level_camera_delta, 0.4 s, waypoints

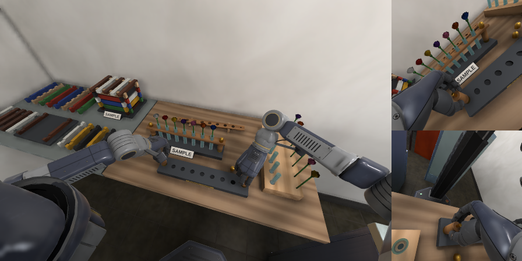R 196 546 262, 0 100 0, -66 0 -76, 19, tips 16 28 125, 24 62 126, 6 63 126, -10 40 66, -21 39 60. L -140 547 359, 1 100 0, -41 0 -91, 20, tips 15 -29 125, 24 -63 126, 7 -65 126, -10 -40 66, -21 -39 60. Base. Camera 631, 0 73 68, 100 0 0

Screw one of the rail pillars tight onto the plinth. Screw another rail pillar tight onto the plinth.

R500501500500501500484t500509497i500497499m500498498r500501498l500500498 L498500500500500501483t501491497i499504498m499506498r500500497l500500498 B500500500
